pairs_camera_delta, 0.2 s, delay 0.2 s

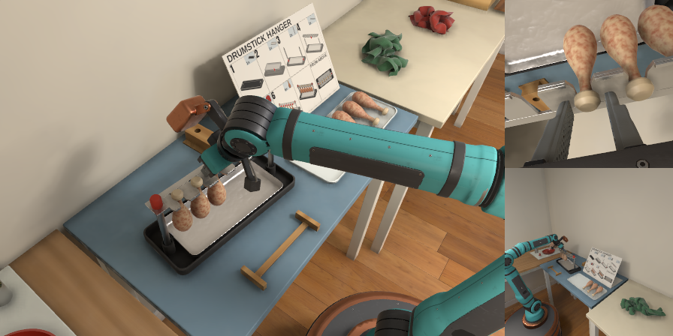R -84 -5 884, -38 30 88, -71 52 -48, 35. Camera 838, 0 -69 -73

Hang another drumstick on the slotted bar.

position x=+59 y=-33 z=-21 rotation rx=+1.1 ry=-1.1 rz=+0.3
